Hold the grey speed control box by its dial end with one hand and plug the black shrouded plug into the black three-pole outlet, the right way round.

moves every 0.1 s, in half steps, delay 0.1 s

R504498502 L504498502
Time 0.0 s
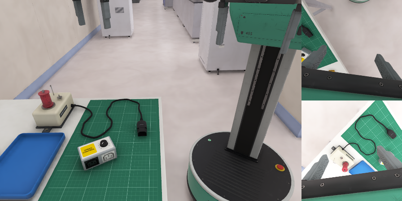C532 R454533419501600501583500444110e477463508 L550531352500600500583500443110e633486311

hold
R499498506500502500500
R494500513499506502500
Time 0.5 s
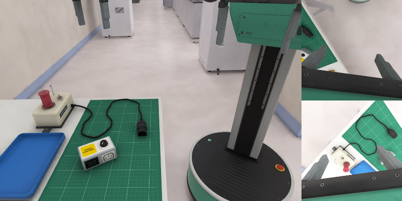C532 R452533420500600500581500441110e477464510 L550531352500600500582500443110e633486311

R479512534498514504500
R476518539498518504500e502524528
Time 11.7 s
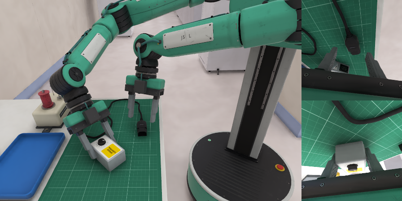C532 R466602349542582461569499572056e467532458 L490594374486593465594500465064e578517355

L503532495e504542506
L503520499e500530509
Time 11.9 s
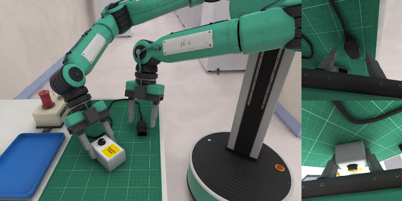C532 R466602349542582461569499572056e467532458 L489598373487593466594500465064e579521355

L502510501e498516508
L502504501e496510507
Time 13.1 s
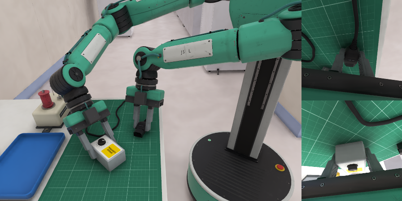C532 R466602349542582461569499572056e466532458 L489602373487593466594500465030e579525356

hold
hold
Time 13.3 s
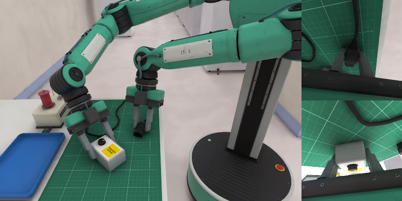C532 R466602349542582461569499572056e466532458 L489602373487593466594500465030e579525356

hold
L503484499
L502466496500504500500
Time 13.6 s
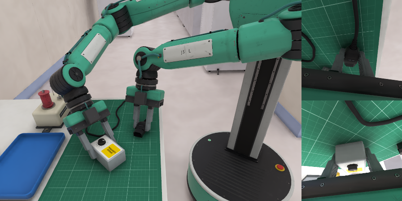C532 R466602349542582461569499572056e466532458 L489601373487593466594501465030e579524355

L501442494500506500500
L503428490500510500500
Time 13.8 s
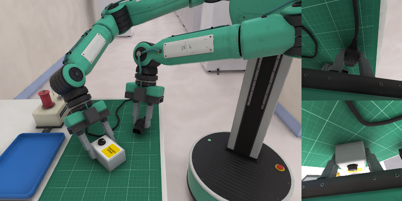C532 R466602349542582461569499572056e466532458 L489595373486593466593501463030e580521353

L502432483500516500500
L503450477501522498500e513468473
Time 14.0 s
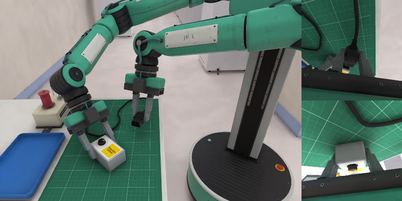C532 R466602349542582461569499572056e466532458 L489589372484593467591501459030e580519352

L505472467501528498500
L505490460500532500500
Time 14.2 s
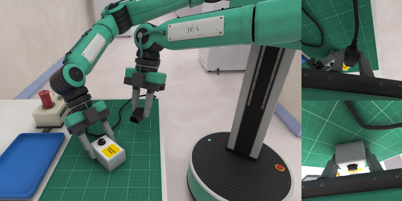C532 R466602349542582461569499572056e466532458 L489584368482593468587500450030e582515348

L503506463502530501500
L500518469502526501500
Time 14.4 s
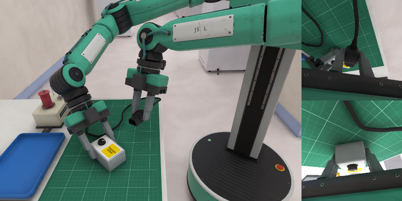C532 R466602349542582461569499572056e466532458 L490585363477593472578500438030e586514342

L497532479500518500500
L494542486500510500500
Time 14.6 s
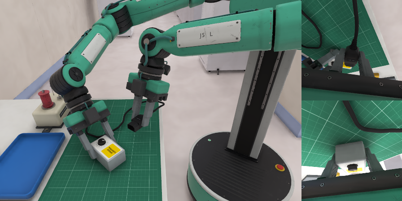C532 R466602349542582461569499572056e466532458 L489588360475593474573500432030e588517341

L490546488499506502500e493528514
L492546489499504502500e492526516
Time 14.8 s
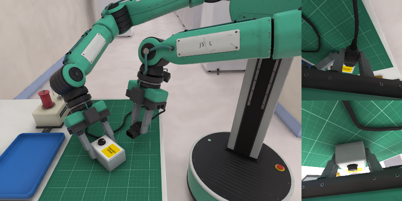C532 R466602349542582461569499572056e466532458 L488594359475593474572500430030e587520342

L495532493500504500500
L498520495
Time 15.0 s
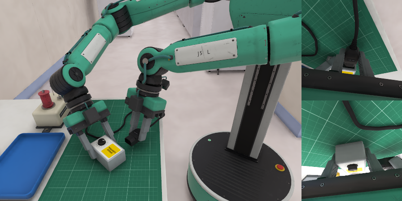C532 R466602349542582461569499572056e467532458 L487598358474593475571500429030e587522344

L501508498
hold
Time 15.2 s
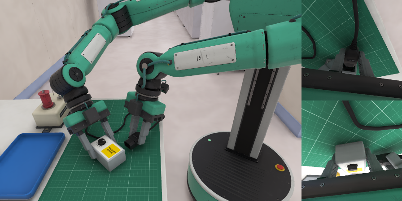C532 R466602349542582461569499572056e467532458 L486599357474593475571500429030e587523344

hold
hold
L496496494500504500500
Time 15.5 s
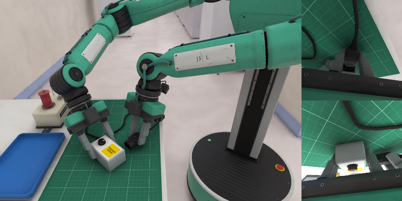C532 R466602349542582461569499572056e467532458 L486599358474593475571500429030e587523344

L491498487501506498500
L490498488
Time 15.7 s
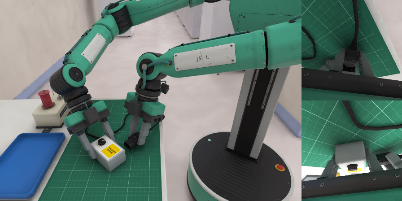C532 R466602349542582461569499572056e467532458 L486599357474593475570500428030e587523344

L492498489
L493498492
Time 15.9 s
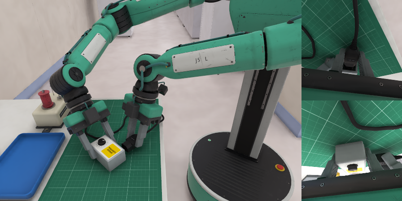C532 R466602349542582461569499572056e467532458 L484599355475594476569500427030e586524345

L495498493
L496496494
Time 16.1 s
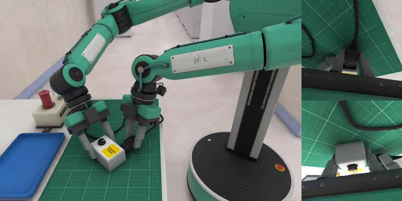C532 R466602349542582461569499572056e467532458 L483599354475594476569500427030e585524346

R504500500502498501500 L496496491
R505500503 L494498490
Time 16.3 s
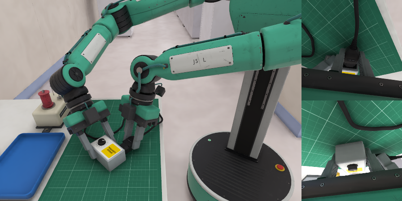C532 R466602349542582461569499572056e467532458 L483599353475594476569500427030e585524347

R509500504502496501500 L494498486497500501500
L496498487
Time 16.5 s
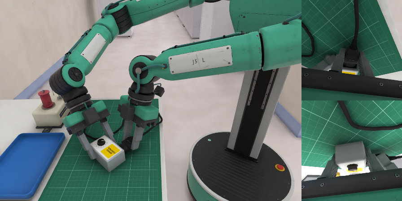C532 R466602349541582460570499572056e467532458 L482599353475594476569500428030e585524347

hold
L496496489
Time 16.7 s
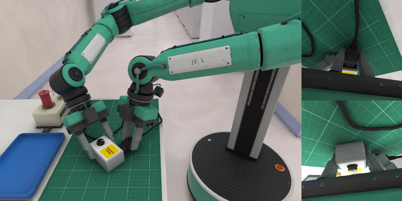C532 R466602349541582460570500571056e467532458 L482599353475594476569499427030e584524347

hold
L497496492
R513500504500494500500 L503496499
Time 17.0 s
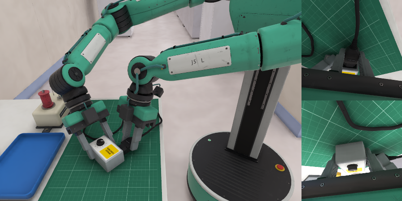C532 R466602349541582460570500571056e466532458 L482599353475594476569499427029e584524348

R512500504 L511496505499500502500
R508500502502496501500 L513496511
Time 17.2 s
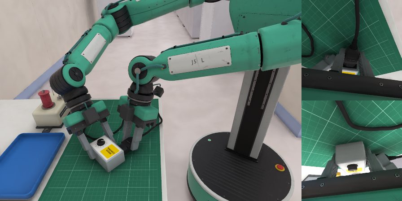C532 R466602349541582460570500572056e466532458 L482599353475594475569499428029e584524347

L513498511
L510498507
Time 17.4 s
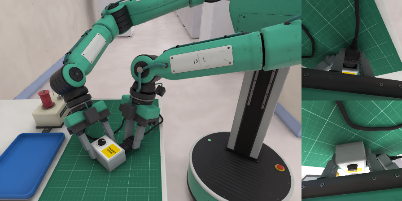C532 R467602349542582461569500573056e467532458 L484599354475593475569499427029e585524346

hold
hold
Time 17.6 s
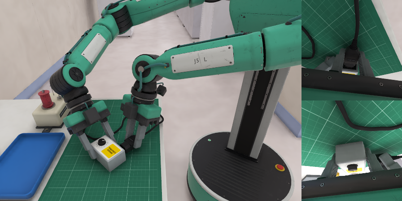C532 R467602349542582461569500573056e467532458 L484599355475593475569499428029e586524346

hold
L502498501503500499500
hold
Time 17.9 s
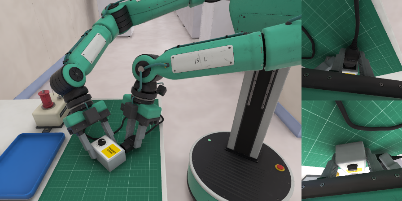C532 R467602349542582461569500573056e467532458 L484599355475593475569499428029e586524345

L499498497
L496498496
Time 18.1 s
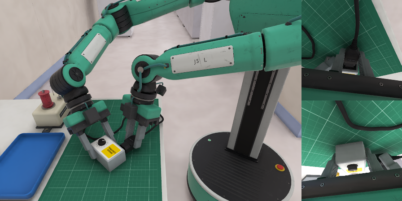C532 R467602349542582461569500573056e467532458 L484599355475594476569500428029e585524346

L495498493
R504500502 L496498491
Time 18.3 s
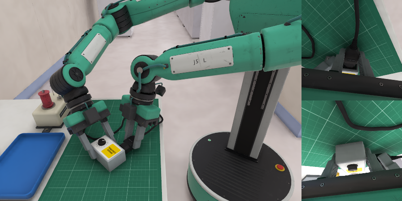C532 R467602349542582461569500573056e467532458 L483599354475594476569500428029e585525347

R505500503502498501500 L495498488e496498509
R507500504 L494496486499500502500
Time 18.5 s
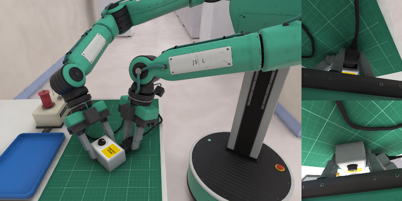C532 R466602349541582461569500572056e466532458 L482600353475594477569500428029e584524347

hold
R513500506 L497496487
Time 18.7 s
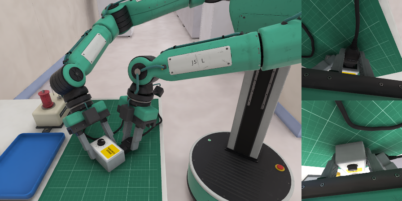C532 R466602349541582460570500571056e466533458 L482600353475594477569500428029e584524347

hold
hold
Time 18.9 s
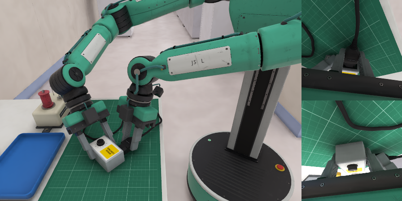C532 R466602349541582460570500571056e466532459 L482600353475594477569500427029e584524347

R511500505 L504496497
R510500503 L511496505
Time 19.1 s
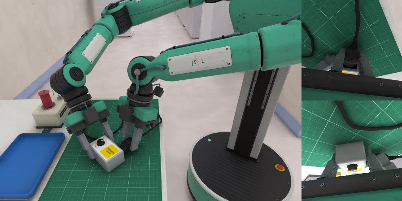C532 R466602349540582460570500571056e466532459 L482600353475594477569500427029e584524347

R508500502500496500500 L513496509
L514498512
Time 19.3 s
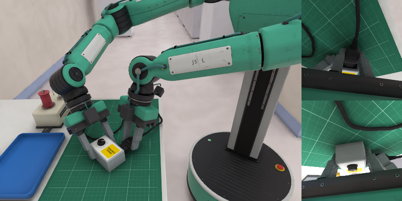C532 R466602349542582461569500573056e466533458 L483599354474594476569500428029e585524346

L510498507501500498500
R502500501 L505498503
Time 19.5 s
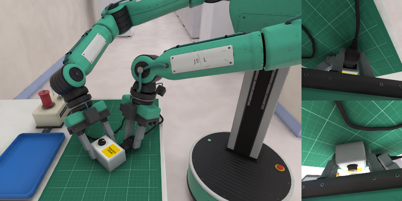C532 R467602349542582461569500573056e466533458 L484599355474594476569500428029e586524345

hold
hold
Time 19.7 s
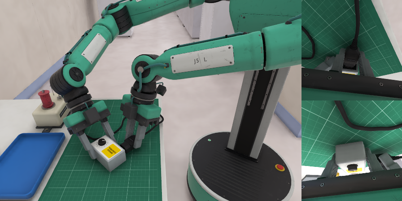C532 R467602349542582461569500573056e467533458 L484599355475594476569500428029e585524346

L502500501500498500500
hold
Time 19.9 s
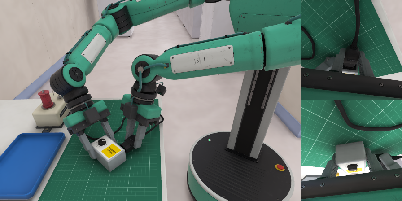C532 R467602349542582461569500573056e467533458 L484599355475594476569500428029e585524346

L499498497499498502500
L496496494
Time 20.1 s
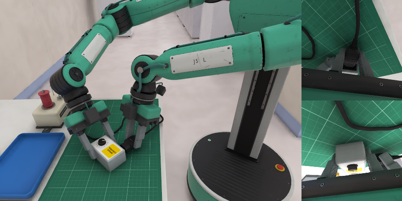C532 R467602349542582461569500573056e467533458 L484600355475594476570500428029e585524346

L495498493
R504500502 L496498491
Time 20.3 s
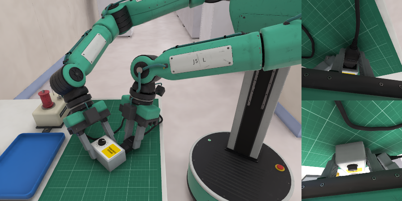C532 R467602349542582461569500573056e467533458 L483600354475594476570500429029e585524347

R505500503 L495498488
R507500504502498501500 L494496486
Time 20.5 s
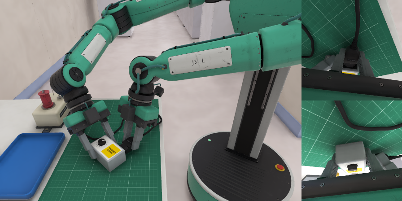C532 R466602349541582460570500572056e466533458 L482600353475594476570500429029e584525347

R509500504503494499500
L497496487496500503500
